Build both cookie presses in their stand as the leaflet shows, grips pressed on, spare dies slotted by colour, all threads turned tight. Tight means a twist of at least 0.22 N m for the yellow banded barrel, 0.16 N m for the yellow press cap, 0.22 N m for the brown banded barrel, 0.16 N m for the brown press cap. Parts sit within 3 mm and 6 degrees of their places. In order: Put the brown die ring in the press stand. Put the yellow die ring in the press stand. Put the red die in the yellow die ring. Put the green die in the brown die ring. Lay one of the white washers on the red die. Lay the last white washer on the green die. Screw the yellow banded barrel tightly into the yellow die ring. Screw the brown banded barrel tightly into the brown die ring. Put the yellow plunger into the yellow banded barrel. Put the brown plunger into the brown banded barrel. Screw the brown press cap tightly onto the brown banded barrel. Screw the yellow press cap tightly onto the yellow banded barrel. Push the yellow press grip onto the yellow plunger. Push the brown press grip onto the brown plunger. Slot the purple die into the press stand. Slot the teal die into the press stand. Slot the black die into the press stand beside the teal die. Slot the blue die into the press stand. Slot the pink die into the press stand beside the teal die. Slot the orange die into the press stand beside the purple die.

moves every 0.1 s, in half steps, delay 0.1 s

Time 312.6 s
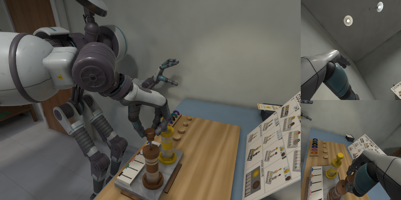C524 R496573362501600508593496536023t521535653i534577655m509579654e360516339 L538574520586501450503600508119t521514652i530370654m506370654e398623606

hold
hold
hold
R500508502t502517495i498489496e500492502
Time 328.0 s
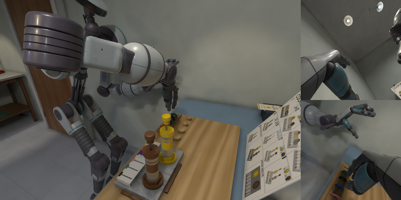C524 R524602463500600500548500588013t521541653i533574654m509574654e449508356 L538574520587501450503600508119t521514652i530370654m506370654e397623605

R528526555
R511534522
R504522502500502498500
hold
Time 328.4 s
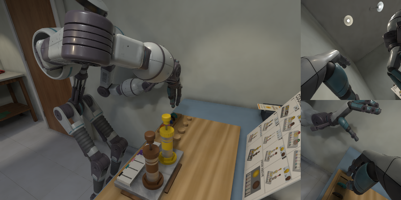C524 R530606475500600500548500588013t521541653i533574654m509574654e462508365 L538574520586501450503600508119t521514652i530370654m506370654e398623606

hold
hold
R498516500
R496532500
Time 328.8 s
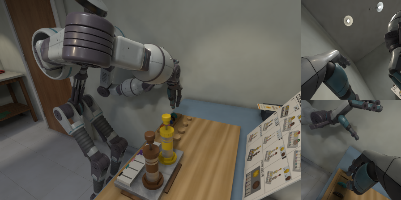C524 R530607475500600500549500587013t521541653i533574654m509574654e462509365 L538574520586501450503600508119t521514652i530370654m506370654e398623606

R496546500e508520502
R498544502e512520508
R498540502e510520506
R498534500t500501500i500499500m500498500
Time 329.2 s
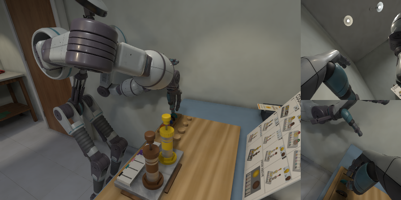C524 R530615475500600500549500587013t521541653i533574654m509574654e463513366 L538574520586501450503600508119t521514652i530370654m506370654e398623606

R500524500t500504500i500496500m500495500
R502508500
R500502500t500504500i500495500m500495500
Rt500504500i500495500m500495500
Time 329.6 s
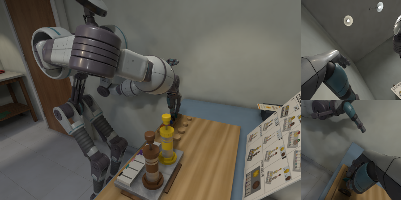C524 R530620476500600500549500587007t521544653i534571655m509570655e465516366 L538574520586501450503600508119t521514652i530370654m506370654e398623606

Ri500495500m500495500
Rt500499500i500497500m500499500
Rt501508497i499497498m500497497
Rt502517494i498494497m499493496
